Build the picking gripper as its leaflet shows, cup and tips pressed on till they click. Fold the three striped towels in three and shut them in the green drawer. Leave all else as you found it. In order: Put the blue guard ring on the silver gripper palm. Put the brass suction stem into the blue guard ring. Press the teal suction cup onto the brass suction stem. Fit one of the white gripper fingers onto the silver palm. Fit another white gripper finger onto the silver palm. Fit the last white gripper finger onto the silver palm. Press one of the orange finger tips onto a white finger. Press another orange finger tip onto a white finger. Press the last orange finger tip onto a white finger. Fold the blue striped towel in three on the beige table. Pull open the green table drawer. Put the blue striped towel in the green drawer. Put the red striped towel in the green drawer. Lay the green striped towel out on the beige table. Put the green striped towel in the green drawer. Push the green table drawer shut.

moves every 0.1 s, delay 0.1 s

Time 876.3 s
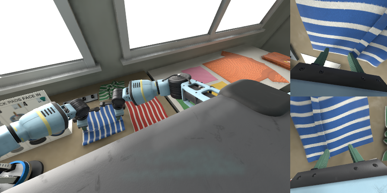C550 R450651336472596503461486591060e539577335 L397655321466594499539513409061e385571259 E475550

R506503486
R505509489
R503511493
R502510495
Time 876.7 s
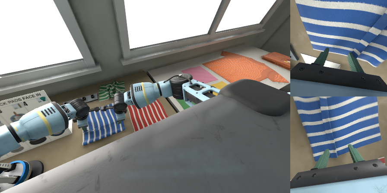C549 R452654330472596503461486591060e541578335 L397655321466594499539513409061e385571259 E475550

R501506497
hold
R500501500
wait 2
R499500501
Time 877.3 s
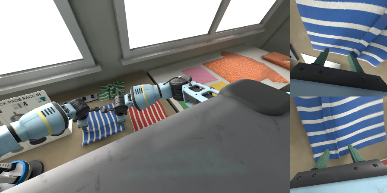C550 R453656329472596503461486591060e541580334 L397655321466594499539513409061e385571259 E475550

R498500504
R497500507
R496500509
R496501509
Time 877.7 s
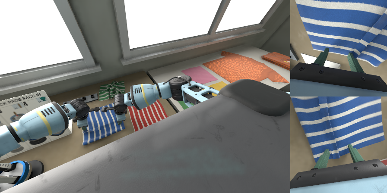C549 R452656331472596502461486591060e540579334 L397655321466594499539513409061e385571259 E475550

R496501509
R496500509
R496500510
R495500510
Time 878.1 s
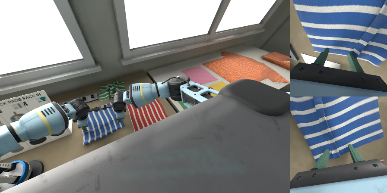C549 R450656335472596502461487591060e539579334 L397655321466594499539513409061e385571259 E475550

R495500510
R495500510
R496500509
R497500507
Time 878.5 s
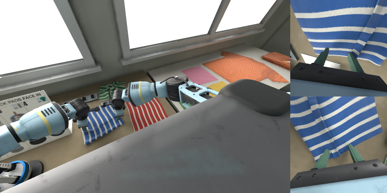C549 R448656340472596502461486591060e536579333 L397655321466594499539513409061e385571259 E475550

R498500505
hold
hold
hold
R500497500500499499497 L500497500500500499497
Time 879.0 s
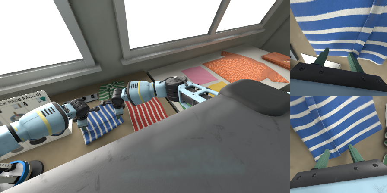C550 R447656341472596503461486591060e535579333 L397655321466594499539513409061e385571259 E475550

R500492499500499498493 L501493499500499499493
R500486498499498498500 L501487498500498498500
R502483496499497497493e498487505 L502484496500497497493
R505485492500495494500 L506486490500496496500
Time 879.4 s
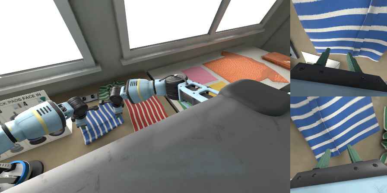C550 R447652341475597501458488590047e535577334 L398651320469595499541512410047e384570258 E475550

R508489486500494492494 L510490483499495496497
R511494482500493491500 L513495478500495495500
R513496480500492490494 L516498476500495495496
R513497480500492490500 L516499475499495496500
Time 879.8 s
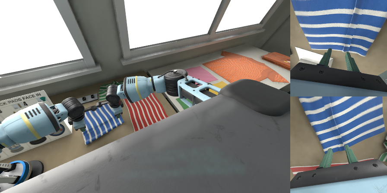C550 R451647334486599500448493585034e533572335 L402647313475597497548510413040e379568253 E475550

R512497482501493491500 L516499475500494496496
R509498486501495493500 L516499476500494495500e491499487
R505499490500497495500 L515499476500495495500
R503500495 L514499478500496496500
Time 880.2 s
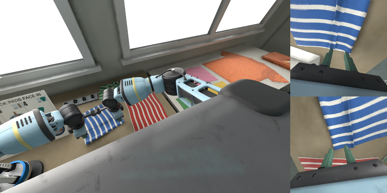C549 R456646327498600500440499580034e531570335 L410646302482598495556506417036e376569247 E475550

R501500498500499499497 L512500482499496497496
R500500500500500500497 L508500487499497497500
L505500492
L503500496500499499500
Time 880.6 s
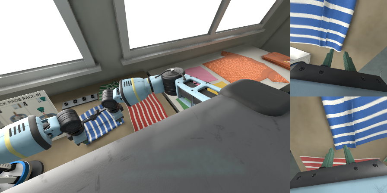C550 R456646326500600500440500580031e530570335 L414646295487599494560503420032e373569243 E475550

L501500499
hold
hold
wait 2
R500502500 L500501500
